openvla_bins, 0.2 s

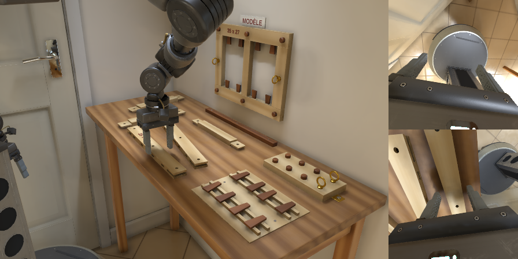R -103 51 959, 0 91 41, -86 21 -47, 59. L -666 161 1195, 18 88 45, 93 1 -38, 110. Base. Camera 1270, 0 -91 -41

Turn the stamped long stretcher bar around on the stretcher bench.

128 136 131 128 128 128 136 128 128 128 128 128 128 255 128 128 128
